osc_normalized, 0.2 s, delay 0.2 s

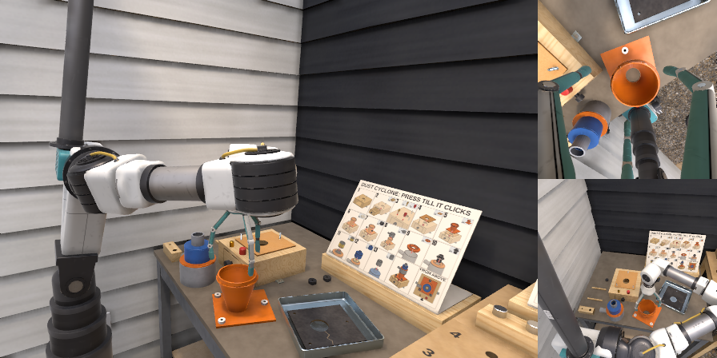R 405 -205 151, 1 1 -100, -94 -35 -1, 150, tips 0 -82 199, 70 41 200, -71 41 199. Base. Camera -25 -962 579, 55 81 -22, 83 -56 4

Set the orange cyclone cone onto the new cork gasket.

[-0.003, 0.003, -0.025, 0.000, 0.000, 0.000, -0.71, 0.000, 0.000, 0.000, 0.000, 0.000, 0.000, 0.000, 0.000, 0.000, 0.000, 0.000, 0.000]
